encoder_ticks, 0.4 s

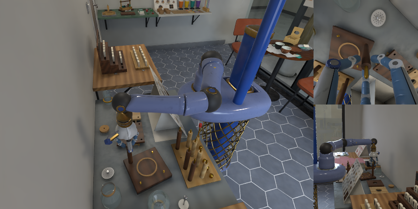R joints -70 90 -93 80 90 93 72, 534 278 159, -1 0 -100, 12 -99 0, 28, tips 0 -22 146, 19 11 146, -19 11 147. Torso joints 590. Base. Camera 522 784 815, -17 -75 -64, -98 20 2
1256,3071,989,2962,3074,3111,2869,28,0,-22,146,19,11,146,-19,11,147,590,0,0,2048

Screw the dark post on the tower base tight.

1260,3074,984,2955,3078,3120,2239,29,0,-22,146,19,11,147,-20,11,147,590,0,0,2048
